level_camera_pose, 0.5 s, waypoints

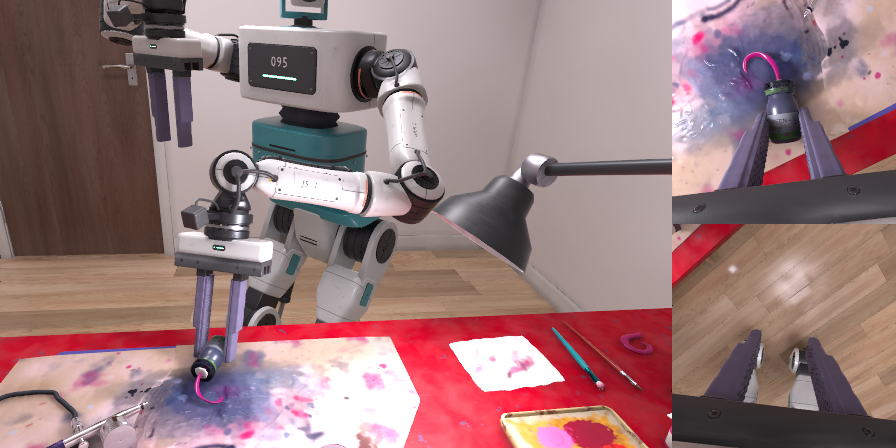R -282 181 821, 0 100 0, -80 0 60, 52. L -154 430 549, -6 94 -34, -98 0 18, 33. Camera 454, 2 38 93, 100 -5 0
R430545455500600500420500560052 L461608387494594466402500518033

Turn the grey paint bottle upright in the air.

R454564432528586457425547546052 L465588393472595486409469472024
